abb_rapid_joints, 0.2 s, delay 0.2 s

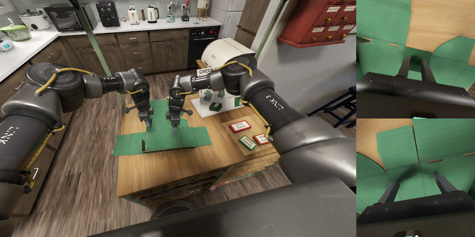R joints 93 9 -117 78 -57 9 74, 590 -70 856, 1 14 -99, -100 4 0, 90. L joints 96 1 -119 66 -65 16 64, 617 71 889, 0 0 -100, 100 -7 0, 28. Torso joints 749. Base. Head -11 49. Camera 147 -15 1443, 64 -13 -76, -20 -98 0
T_ROB_R: MoveAbsJ [92.6,8.5,-116.8,77.9,-56.6,9.4,74.0], vmax, fine, tool0;
T_ROB_R: g_MoveTo 89.6;
T_ROB_L: MoveAbsJ [96.1,0.5,-118.7,66.3,-65.5,16.1,64.2], vmax, fine, tool0;
T_ROB_L: g_MoveTo 28.0;
Set_torso [749.0];
Set_base [0.0,0.0,0.0];
Set_head [-11.4,48.7];

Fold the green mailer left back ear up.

T_ROB_R: MoveAbsJ [91.7,8.5,-117.1,77.4,-56.0,8.8,73.9], vmax, fine, tool0;
T_ROB_R: g_MoveTo 90.0;
T_ROB_L: MoveAbsJ [92.8,-2.6,-119.9,61.3,-64.1,15.7,63.3], vmax, fine, tool0;
Set_base [-0.1,0.0,0.0];
Set_head [-11.3,48.6];
